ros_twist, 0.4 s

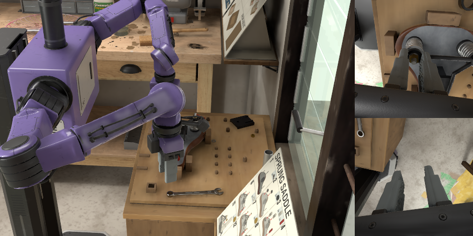R 409 -350 1038, 0 0 -100, 42 -91 0, 34. L 361 126 923, 0 0 -100, 99 -12 0, 20. Base. Camera 490 -1301 1793, -5 85 -53, 100 6 1

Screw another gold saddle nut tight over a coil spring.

right_twist: {linear: {x: 0.000, y: 0.000, z: 0.000}, angular: {x: 0.00, y: 0.00, z: 0.00}}
right_gripper: {position: 0.034}
left_twist: {linear: {x: 0.000, y: 0.000, z: 0.000}, angular: {x: 0.00, y: 0.00, z: 0.17}}
left_gripper: {position: 0.003}
cmd_vel: {linear: {x: 0.000, y: 0.000}, angular: {z: 0.000}}
